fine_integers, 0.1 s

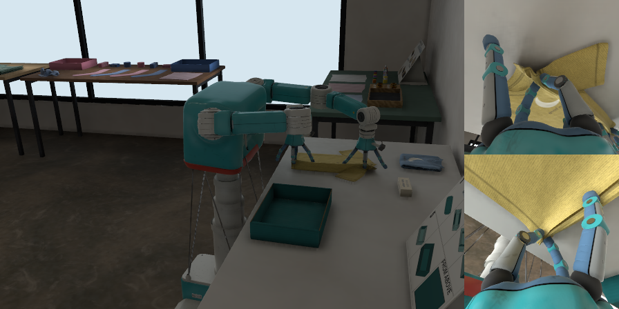R 295 53 34, 0 0 -100, 3 -100 0, 1, tips 0 -3 123, 78 0 121, 0 12 123, -76 0 122. L 586 64 34, 0 1 -100, 3 -100 -1, 1, tips 0 5 124, 81 0 120, 0 -10 123, -84 0 118. Base. Camera 699 -1791 781, -33 88 -35, 94 34 -4
29486,5264,3353,31395,491,23,136,0,-289,12327,7807,0,12076,0,1187,12273,-7579,0,12171,58647,6366,3411,-31355,-427,59,124,0,480,12351,8062,0,12022,0,-985,12309,-8367,0,11842,0,0,0

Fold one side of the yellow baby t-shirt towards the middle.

29523,5752,5880,31404,472,33,0,0,1965,10635,7513,0,12180,0,-1896,10023,-7544,0,12187,58677,6894,5893,-31362,-432,55,0,0,-1776,10742,8520,0,11708,0,2204,9845,-8456,0,11811,1,1,-3
